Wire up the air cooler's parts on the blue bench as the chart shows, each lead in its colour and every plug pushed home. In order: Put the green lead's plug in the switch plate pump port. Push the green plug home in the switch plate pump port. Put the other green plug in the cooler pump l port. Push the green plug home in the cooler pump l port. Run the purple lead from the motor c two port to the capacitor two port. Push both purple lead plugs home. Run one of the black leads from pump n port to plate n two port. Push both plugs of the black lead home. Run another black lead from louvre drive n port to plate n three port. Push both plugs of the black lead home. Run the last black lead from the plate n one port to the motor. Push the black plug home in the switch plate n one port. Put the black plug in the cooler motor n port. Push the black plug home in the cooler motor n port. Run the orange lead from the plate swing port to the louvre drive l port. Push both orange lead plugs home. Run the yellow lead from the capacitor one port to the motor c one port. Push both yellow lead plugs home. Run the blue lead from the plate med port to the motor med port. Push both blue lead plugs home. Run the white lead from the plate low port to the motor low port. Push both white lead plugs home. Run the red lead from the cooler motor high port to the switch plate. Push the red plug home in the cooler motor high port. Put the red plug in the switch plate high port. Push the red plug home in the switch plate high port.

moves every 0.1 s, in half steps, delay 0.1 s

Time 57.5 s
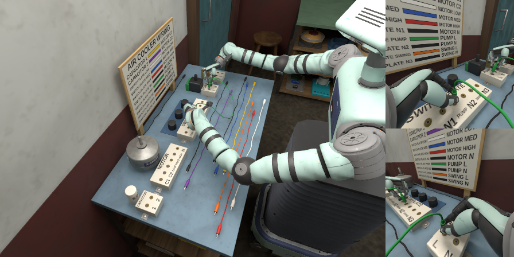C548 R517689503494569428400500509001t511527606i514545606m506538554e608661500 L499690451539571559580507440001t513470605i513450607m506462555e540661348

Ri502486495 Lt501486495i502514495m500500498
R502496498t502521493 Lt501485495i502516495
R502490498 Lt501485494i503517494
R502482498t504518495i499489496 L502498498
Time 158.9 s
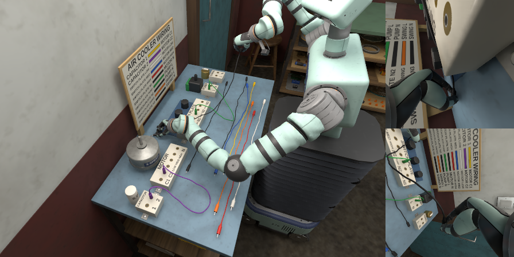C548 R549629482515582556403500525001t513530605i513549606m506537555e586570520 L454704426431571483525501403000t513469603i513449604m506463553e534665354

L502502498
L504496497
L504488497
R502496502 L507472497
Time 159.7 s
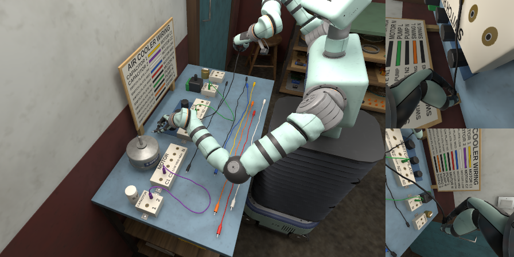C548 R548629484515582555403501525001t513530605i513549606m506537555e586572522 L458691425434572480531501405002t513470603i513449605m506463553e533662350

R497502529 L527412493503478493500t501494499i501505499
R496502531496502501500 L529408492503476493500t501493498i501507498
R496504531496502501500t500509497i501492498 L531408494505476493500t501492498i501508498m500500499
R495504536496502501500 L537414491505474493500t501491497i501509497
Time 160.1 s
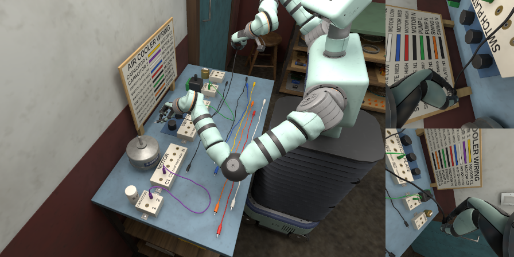C548 R547631490516584552404501527001t513530605i513550606m506537555e588576529 L464672423442576472546503411001t513469604i513449605m506463554e530657350

R494504542496502501500 L544422487504472491500t501490496i501510496
R493504548496502501500 L552430486504468489500
R492506553496502501500 L558436485506466489500t501489496i502511496m500499500
R490506555494502501500e523548546 L560436482506466491500i502511497e479472520
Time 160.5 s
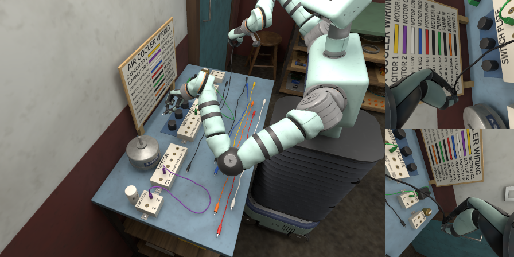C548 R545632499516586549404502528000t513531605i513550607m506537555e592581536 L474659420453581465563502422000t513469603i513450604m506463553e528654352

R490504555 L560436482506464489500e475458519
R490506555496502501500t501509497i502489497 L560436482506464489500e473426505
R490506555494502501500t501511497i502488496m500500499 L560436482504466489500e474374481
R491504551494502501500t501509497i501490497 L560440482504468489500e482346473
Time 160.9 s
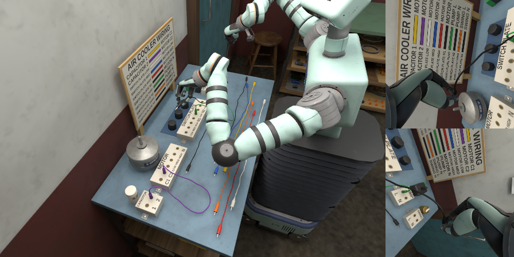C548 R542634511517588545405503530000t513531605i513550607m506537555e597590546 L487646416469586459580501441000t513469603i514449605m506462553e523644354

R493504546t501508497i501491497 L555444481506468489500e497354476
R495504536498500500500t501510497i501490497 L541456482506474489500e506396489
R496500523t501508497i501492497 L526470487504482491500e507436497
R500498510 L513484493e504468501
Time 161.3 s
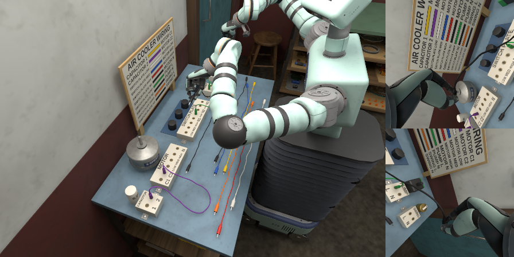C548 R540635521517589542405504530000t513530605i513550606m506537554e603596552 L498636412484589457591497459000t513468603i514449605m506462553e523612348

R500498502500502502500m500500501 Lt501494498i501508497e502488500
Lt500497500i500504499
R504496497500500500500 Lm500501501
hold
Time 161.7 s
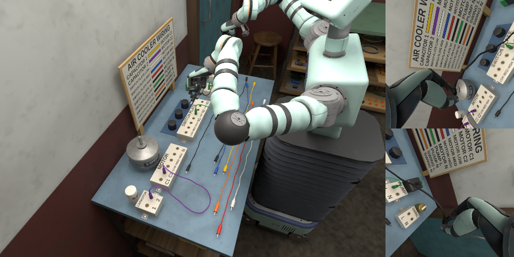C548 R539636521517589542405503531001t513530604i513550606m506537555e604596552 L498636412485589458592496460002t513470604i513449605m506462553e523610348

Lt501495498i501506498m500501502
B498500500
B489500500
B474500499
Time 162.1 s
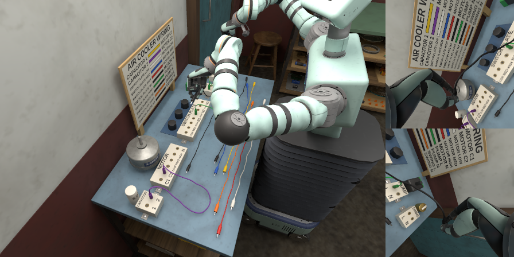C548 R540636521518589542405504531001t513530604i513550606m506537555e606596551 L499636412486589457591496460001t513470604i513449605m506463555e525609347

B461501499
B454501499
B456501499
B465500499
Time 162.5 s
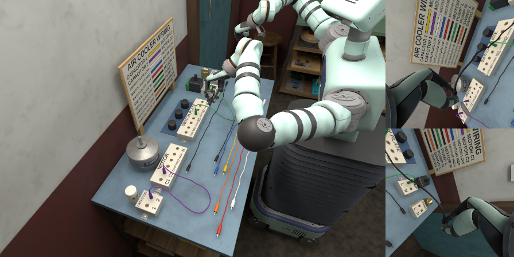C548 R558635514517589543405503531001t513530604i513550606m506537555e619596546 L516635405484589458591497460001t513470604i513450605m506463555e538609342

L487506507 B481500499
hold
hold
R494500501
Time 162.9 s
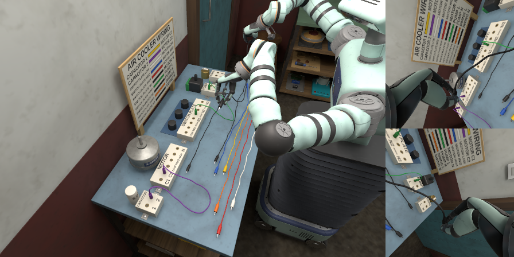C548 R563636512517589542405504531001t513530604i513550606m506537555e627597543 L522636403485589458591496459001t513470604i513450605m506463555e546610340

hold
hold
hold
hold
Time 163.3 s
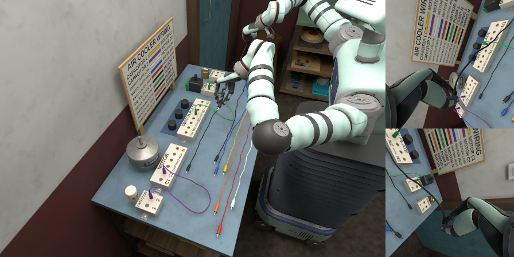C548 R564635512517589542405503531001t513530604i513550606m506537555e628596543 L522635403484589458591497459001t513470604i513450605m506463555e546609339

hold
hold
hold
hold
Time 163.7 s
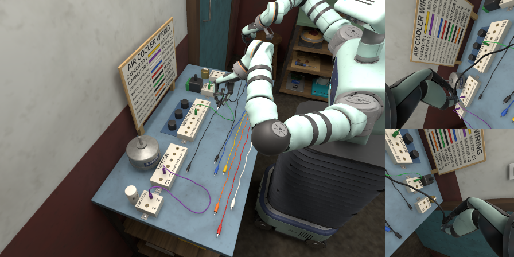C548 R563636512517589542405504531001t513530604i513550606m506537555e628596543 L521636404485589458591496459001t513470604i513450605m506463555e546609339

R502502498496498503500 L505502505506502499500
R497510496491496506500 L505510513512502498500
R495522493482496512500 L507522525520504496500
R492532491477494517500 L509530535528508497500
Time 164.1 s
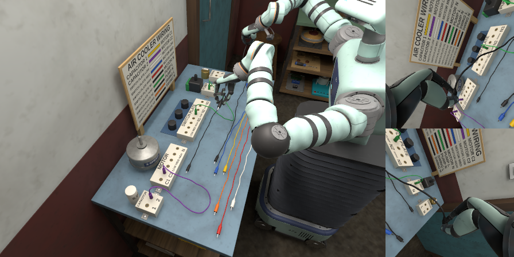C548 R562639511512593536404502529001t513530604i513550606m506537555e629600545 L522639407486593466590498457001t513470604i513450605m506463555e546614339

R490536492473492519500t501509498i501491498 L512536539532510496500
R492536489471490520500t501510497i501489497m500500499 L512538540534508495500t500492498i501506498
R492538489471490520500t501511497i502488497 L512538540534508495500t500491498i501508498m500499499e505586503
R490540490469490520500t501513496i502486496m500501498 L512538540536510495500t500490497i501509497
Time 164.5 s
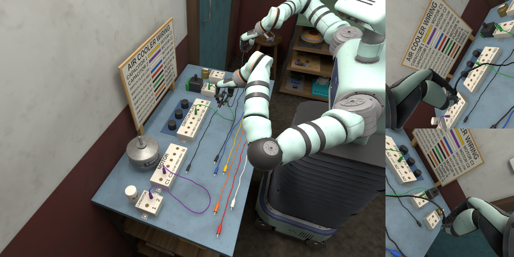C548 R559646509499598518403495524000t513531604i513550606m506537555e635606548 L524646416487598488588506453001t513469604i513449605m506463555e546625339

R488540490469490520500t502514495i503485495 L510540541535510493500t501489497i501511497
R490538490471490520500t502515494i503484494 L510540541534508495500t501489496i502512496m500500499
R488536490471490520500 L510538539534510495500t502488496i502513496
R486534492469488520500 L506534540534512495500
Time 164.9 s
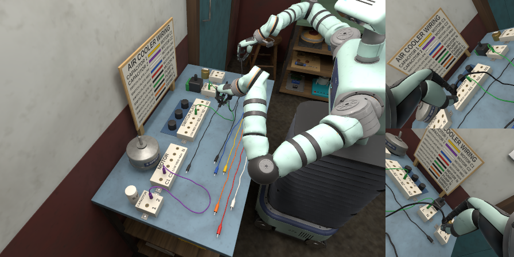C548 R556657506483598493403484518000t513531604i514549607m506538553e644616552 L526657427492598518584516449000t512469604i513449605m506462553e550648339

R481528498469486518500t502514495 L498528541533512494500
R476520501471486518500 L492520540533514494500
R472518501471484518500 L487516539533516494500
R470514502471484518500 L485516540533516494500
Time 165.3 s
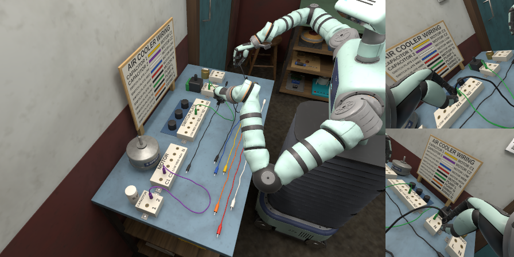C548 R550662505473591469404475512000t513531604i514549606m506538553e649623553 L524662437500591542580525445000t513469604i513450605m506462553e556661340

R470514504473484518500 L485514540533516494500
R472514503472484516500 L485514538531516494500
R468514504472486514500 L479512539529514492500
R459512508476488511500 L473512540527512491500
